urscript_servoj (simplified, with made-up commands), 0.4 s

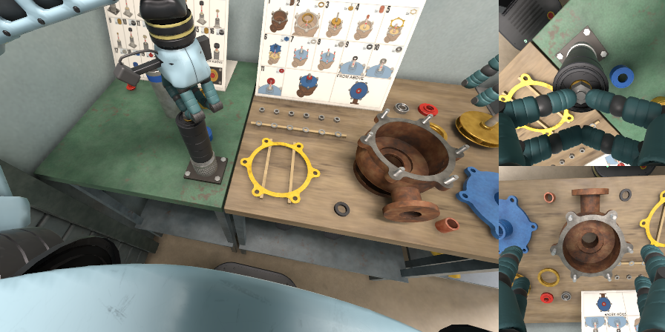R joints 136 61 -101 99 -62 115 132, 402 -299 1120, 0 0 -100, 0 100 0, 112, tips 19 -66 131, 19 66 131, -19 66 131, -19 -66 131. L joints 113 53 -89 117 112 -101 -63, 386 175 1013, 0 0 -100, 63 77 0, 6, tips 19 10 110, 19 -12 110, -19 -5 107, -19 5 107. Torso joints 602. Base. Camera 120 15 1288, 52 11 -85, 21 -98 0
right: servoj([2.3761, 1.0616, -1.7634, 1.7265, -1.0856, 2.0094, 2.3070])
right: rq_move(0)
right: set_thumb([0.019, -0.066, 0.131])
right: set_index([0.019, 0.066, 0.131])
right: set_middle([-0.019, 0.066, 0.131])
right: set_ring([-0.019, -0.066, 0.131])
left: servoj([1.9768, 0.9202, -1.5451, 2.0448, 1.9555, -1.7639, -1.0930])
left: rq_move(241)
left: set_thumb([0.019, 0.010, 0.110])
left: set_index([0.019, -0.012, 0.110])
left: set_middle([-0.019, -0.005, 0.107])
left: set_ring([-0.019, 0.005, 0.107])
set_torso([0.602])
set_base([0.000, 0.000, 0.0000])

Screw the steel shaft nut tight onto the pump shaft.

right: servoj([2.3760, 1.0639, -1.7636, 1.7282, -1.0861, 2.0092, 2.3066])
left: servoj([1.9032, 0.9171, -1.4482, 2.1045, 1.9535, -1.7939, -2.0161])
left: rq_move(255)
left: set_thumb([0.019, -0.001, 0.101])
left: set_index([0.019, 0.004, 0.097])
left: set_middle([-0.019, 0.006, 0.097])
left: set_ring([-0.019, -0.006, 0.097])
set_base([0.000, 0.000, 0.0004])
